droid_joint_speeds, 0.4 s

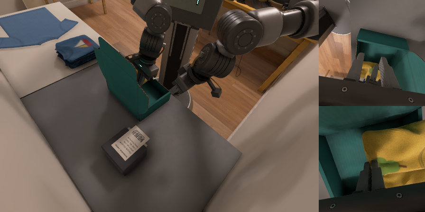R joints 106 -6 -119 99 -69 8 37, 477 -38 98, 11 -18 -98, -42 -90 12, 3. L joints 105 30 -108 98 -59 29 49, 511 130 181, -19 -38 -90, 90 -43 -1, 32. Torso joints 699. Base. Camera 916 169 625, -56 -13 -82, -36 93 10

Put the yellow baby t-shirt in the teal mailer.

[-0.05, -0.08, -0.02, -0.15, 0.01, 0.02, -0.06, 0.99, 0.00, 0.00, 0.00, 0.00, 0.00, 0.00, 0.00, 0.71, 0.000, 0.000, 0.000, 0.000]
